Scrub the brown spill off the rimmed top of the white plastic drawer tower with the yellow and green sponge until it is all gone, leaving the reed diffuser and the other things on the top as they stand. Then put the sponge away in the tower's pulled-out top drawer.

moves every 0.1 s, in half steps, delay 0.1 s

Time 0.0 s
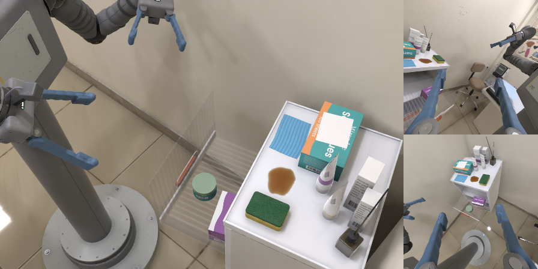C554 R438662368564573524514519403124e372663289 L457693463510507401406469489124e388742541

hold
L507504488504498502500
L520510469510494502495
L538518440519488506500
L556528413529482508496
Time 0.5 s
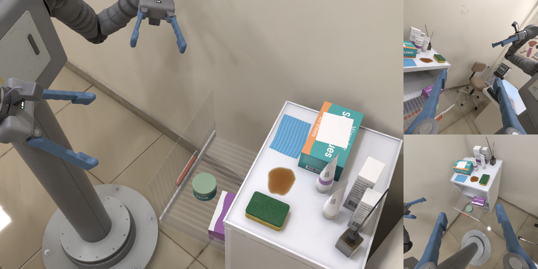C554 R438662368564573524514519403124e372663289 L460694459512511401406468485119e391741541

L570534393537478511500e614478498
L576538382539476510497e637470489
L580540378541474511500e653464472
L582540378541472511496e662454456
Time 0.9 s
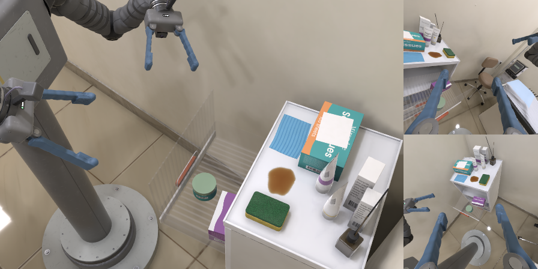C554 R438662368564573524514519403124e372663289 L471700441521531407411467468112e410737540

L582540378541472511500e664450435
L582540378542472509497e660444414
L582538378540472508500e653438402
L581538376536472507496e646422401
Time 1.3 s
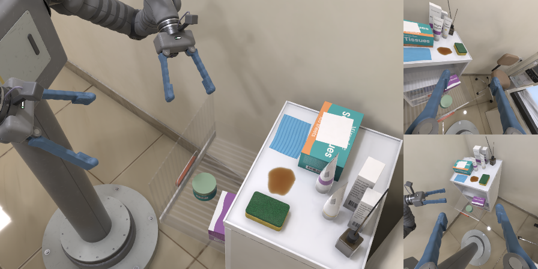C554 R438662368564573524514519403124e372663289 L483707422531552420419471450105e436730529

L580538378535470504500e636406406
L580538378532470503496e632380415
L580540378529470499500e630350420
L584540379526468496497e620328416
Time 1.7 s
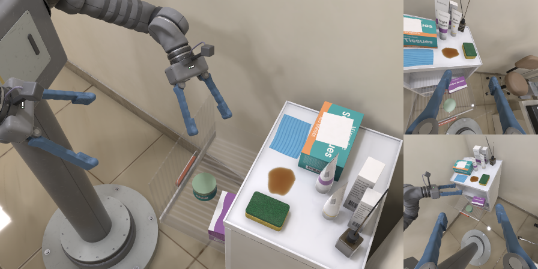C554 R438662368564573524514519403124e372663289 L496713402540566436428479434097e457713514

L585540382521468492500e603318405
L587540383517466486496e582320385
L586540384514466482500e558330364
L588540385510466481500e532352344
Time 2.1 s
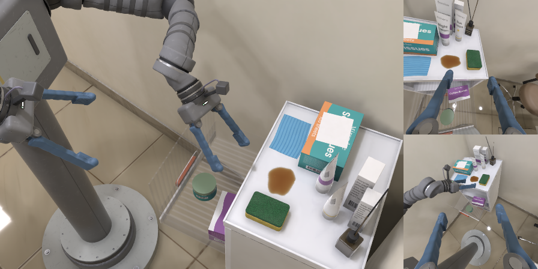C554 R438662368564573524514519403124e372663289 L508719383554569452440490420090e471686497

L581534397509470480500e509388345
L567526413505474483500e494426361
L547514440504482486500e488458399
L526506463501490492497
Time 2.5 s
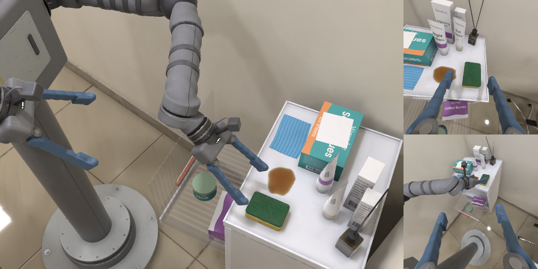C554 R438662368564573524514519403124e372663289 L519724369566565463452499412090e472671476

hold
hold
hold
hold
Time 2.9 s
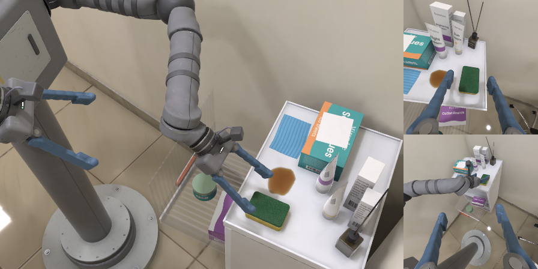C554 R438662368564573524514519403124e372663289 L521725367568564465454500411087e471671472

hold
hold
L508514497e498496490
L515530491e495494481
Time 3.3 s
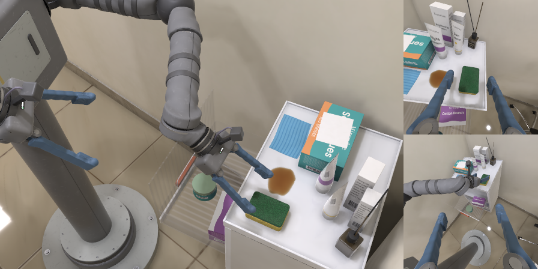C554 R438662368564573524514519403124e372663289 L521725367568564465454500411087e471671472

L525548487e494492469
L529560482500498500500e490494461
L530562485e489498460
L528558486e488500462
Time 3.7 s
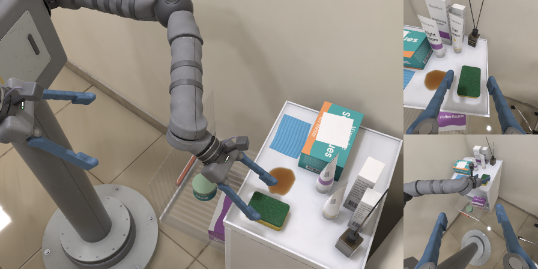C554 R438662368564573524514519403124e372663289 L525733364568564465455500411087e470670467

L522550490e490498467
L517542492500500500460e490498472
L511528494500500500460e493498480
L506518496500500500460
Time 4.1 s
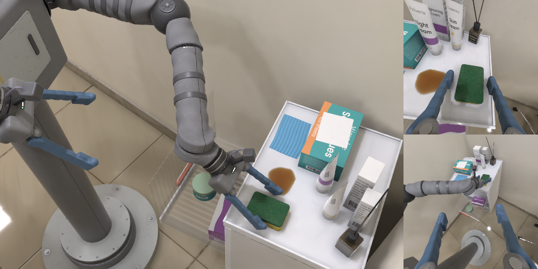C554 R438662368564573524514519403124e372663289 L528740363568564465455500411087e469669463

hold
hold
L500502500500500500469
L499498502
